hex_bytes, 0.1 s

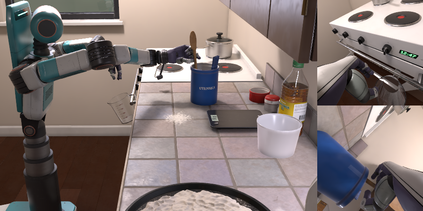R 167 421 1605, 75 -10 -65, 65 -3 76, 17, tips 17 23 105, 17 73 105, 6 36 86, -8 31 76, -18 31 68. L -248 649 2079, 15 90 -40, -51 -27 -81, 34, tips 15 -23 122, 23 -72 123, 6 -72 123, -9 -32 78, -18 -32 70. Camera 1519, 0 37 93, 100 1 0

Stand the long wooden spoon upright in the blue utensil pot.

7B5801794800800800D25800800800800800800800800800800800800800800800800800800800800800A15800800800800800800800800800800800800800800800
